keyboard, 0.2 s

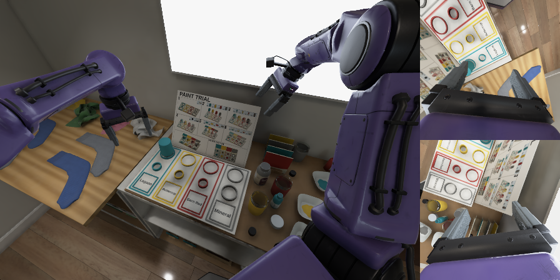R 208 341 543, -43 90 11, -13 -18 97, 94. L -253 368 392, 0 100 0, -88 0 -47, 94. Base. Camera 684, 0 70 71, 100 0 0

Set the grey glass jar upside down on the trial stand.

R> d37 f32 q2 l6
